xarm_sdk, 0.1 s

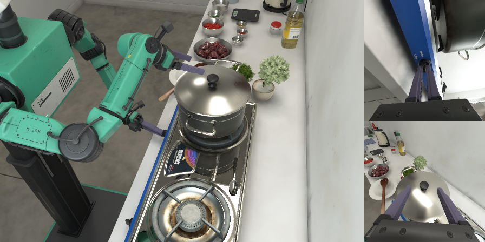R 496 201 400, 60 56 -58, 68 -73 0, 70. L 359 190 46, 96 -28 -4, 0 -15 99, 9. Camera 678 -569 988, -19 65 -73, 97 25 -3
right.set_servo_cartesian([496.4, 201.1, 399.7, 179.8, -54.8, 43.3])
right.set_gripper_position(744)
left.set_servo_cartesian([359.2, 190.1, 46.0, 92.3, -8.3, 73.5])
left.set_gripper_position(95)

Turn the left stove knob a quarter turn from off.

right.set_servo_cartesian([497.1, 200.5, 399.5, 180.0, -54.8, 43.1])
left.set_servo_cartesian([358.9, 188.1, 44.8, 90.5, -1.3, 75.1])
left.set_gripper_position(0)
